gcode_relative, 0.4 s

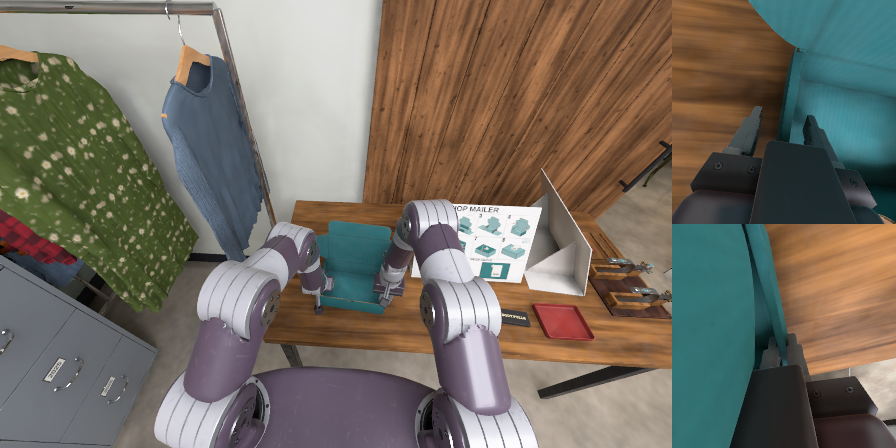R 443 -134 57, -4 0 -100, -9 -100 0, 14. L 512 89 31, 51 -5 -86, -9 -100 0, 60. Base. Camera 22 5 908, 67 5 -74, 7 -100 0

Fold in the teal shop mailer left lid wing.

T1 G91 G1 X-0.2 Y0.0 Z0.1 A0.0 B0.0 C0.0 S8.5
T2 G91 G1 X5.7 Y12.8 Z67.2 A1.8 B2.0 C0.0 S54.1
